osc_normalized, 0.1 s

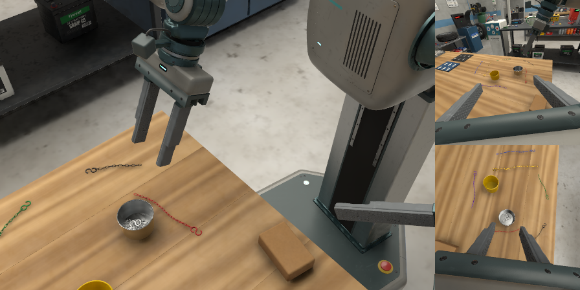R 569 16 187, 41 7 -91, 18 -98 1, 60. L 478 357 254, 53 -75 -41, -81 -58 1, 128. Camera 746 523 761, -35 -58 -74, -85 52 0

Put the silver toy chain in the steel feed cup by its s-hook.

done
